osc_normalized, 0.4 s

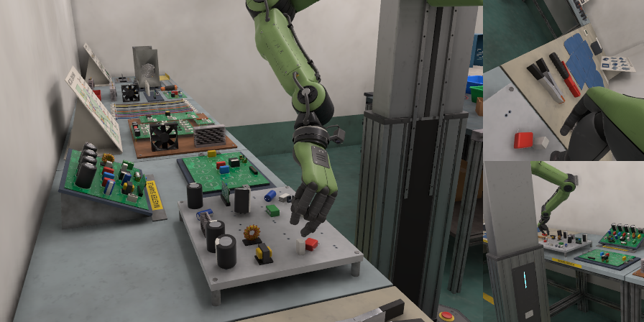R 303 -499 60, 1 -41 -91, 100 9 -3, 14, tips 15 26 124, 15 67 125, 6 43 75, -10 40 66. Base. Camera 943 -750 414, -92 21 -33, 23 97 -2

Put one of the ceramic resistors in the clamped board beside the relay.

[0.000, 0.010, -0.120, 0.007, -0.026, -0.002, 0.70, 0.000, 0.000, 0.000, 0.000, 0.000, 0.000, 0.000, 0.000, 0.000, 0.000, 0.000, 0.000, 0.000, 0.000, 0.000]
